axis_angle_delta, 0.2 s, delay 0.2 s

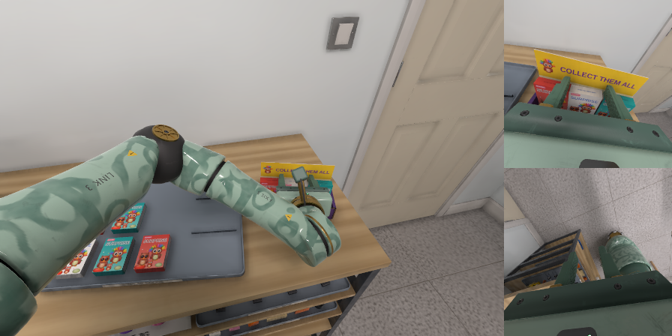R 461 -340 97, 1 0 -100, -89 -45 0, 39. L 592 89 96, 91 33 -27, 34 -94 0, 63. Base. Head 22 41. Camera 154 31 507, 70 28 -66, 37 -93 0

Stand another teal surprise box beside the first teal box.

right position: 0.0 0.0 0.0
left position: -3.1 0.4 2.2; rotation: -0.38 0.93 -0.01 2.9
base: 0.0 0.0 0.0
